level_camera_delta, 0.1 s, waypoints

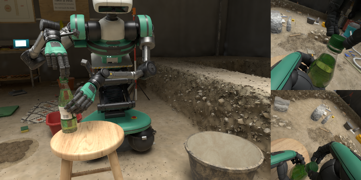R -290 102 731, 1 100 -1, 49 -1 -87, 22, tips 17 28 124, 25 64 125, 7 67 124, -10 43 56, -22 42 51. L -287 231 732, -76 58 -29, -35 1 94, 53, tips 15 -14 124, 21 -81 125, 4 -81 125, -13 -76 122, -27 -78 109. Camera 795, -1 23 97, 100 3 0

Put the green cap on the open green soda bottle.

R500502500501528500485t505537483i496482493m499482492r500500500l500500500 L500500500500499501485t502465491i499520497m500512498r500502499l500500500
